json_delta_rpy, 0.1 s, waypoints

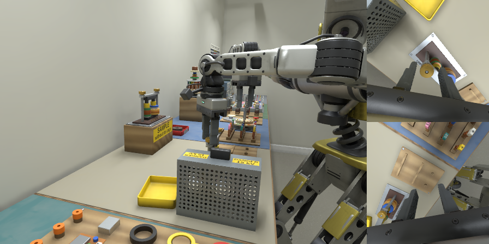R 285 -181 197, 0 0 -100, -98 -21 0, 41. L 510 54 134, 0 0 -100, 9 -100 0, 44. Base. Camera 738 704 335, -22 -95 -22, -98 22 2

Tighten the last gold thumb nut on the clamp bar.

{"right": {"position": {"x": 0.4, "y": 0.0, "z": -0.3}, "rotation": {"roll": 0.2, "pitch": 0.0, "yaw": -0.3}}, "left": {"position": {"x": 0.2, "y": 0.0, "z": -0.4}, "rotation": {"roll": 0.0, "pitch": 0.0, "yaw": 42.6}}, "base": {"forward": 0.1, "left": 0.1, "turn_left": 0.0}}
